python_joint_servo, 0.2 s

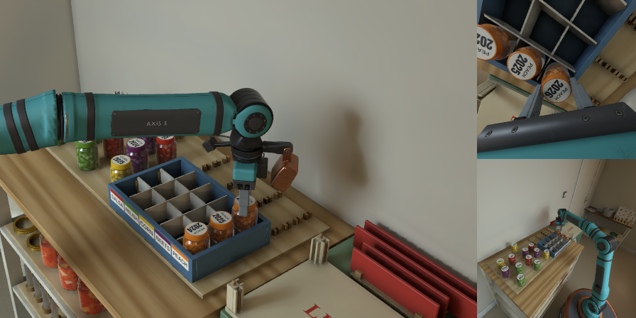R joints 4 16 79 0 84 23, 823 -57 121, 0 0 -100, 46 89 0, 49. Camera 371 -1114 946, 32 79 -53, 93 -36 3
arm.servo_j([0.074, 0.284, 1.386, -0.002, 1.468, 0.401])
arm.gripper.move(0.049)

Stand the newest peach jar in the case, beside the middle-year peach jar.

arm.servo_j([0.074, 0.285, 1.414, -0.002, 1.439, 0.401])
arm.gripper.move(0.039)
